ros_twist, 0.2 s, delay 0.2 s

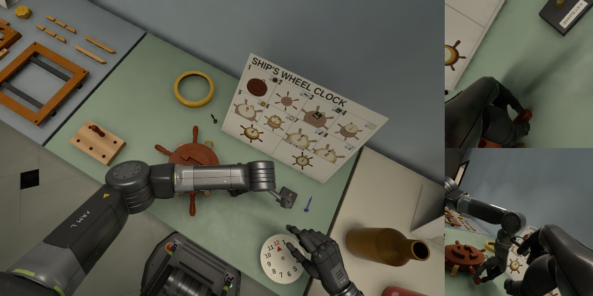R 356 -128 198, 23 70 -67, 52 49 70, 29, tips 15 16 124, 15 77 126, 6 44 74, -10 40 66, -22 39 60. L 418 45 40, -55 24 -80, -82 1 57, 7, tips 16 -31 124, 16 -61 125, 7 -45 63, -10 -43 56, -22 -42 51. Base. Camera 285 68 788, 30 11 -95, 49 -87 6

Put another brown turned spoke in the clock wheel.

right_twist: {linear: {x: 0.000, y: 0.000, z: 0.000}, angular: {x: 0.00, y: 0.00, z: 0.00}}
right_gripper: {position: 0.029}
right_thumb: {thumb_x: 0.000, thumb_y: 0.000, thumb_z: 0.000}
right_index: {index_x: 0.000, index_y: 0.000, index_z: 0.000}
right_middle: {middle_x: 0.000, middle_y: 0.000, middle_z: 0.000}
right_ring: {ring_x: 0.000, ring_y: 0.000, ring_z: 0.000}
right_little: {little_x: 0.000, little_y: 0.000, little_z: 0.000}
left_twist: {linear: {x: 0.000, y: 0.002, z: -0.001}, angular: {x: 0.00, y: 0.00, z: 0.00}}
left_gripper: {position: 0.000}
left_thumb: {thumb_x: 0.000, thumb_y: 0.000, thumb_z: 0.000}
left_index: {index_x: 0.000, index_y: 0.000, index_z: 0.000}
left_middle: {middle_x: 0.000, middle_y: 0.000, middle_z: 0.000}
left_ring: {ring_x: 0.000, ring_y: 0.000, ring_z: 0.000}
left_little: {little_x: 0.000, little_y: 0.000, little_z: 0.000}
cmd_vel: {linear: {x: 0.000, y: 0.000}, angular: {z: 0.00}}
